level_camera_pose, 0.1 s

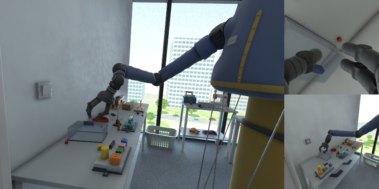R -278 274 805, -51 85 -9, -68 -47 -56, 30, tips 0 -27 177, 15 26 178, -15 26 178. Base. Camera 464, 1 15 99, 100 -7 0
R430568451449585491432453444030t500500500i500500500m500500500 B500500500

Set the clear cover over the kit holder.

R428568455453588493438462431031t500499500i500501500
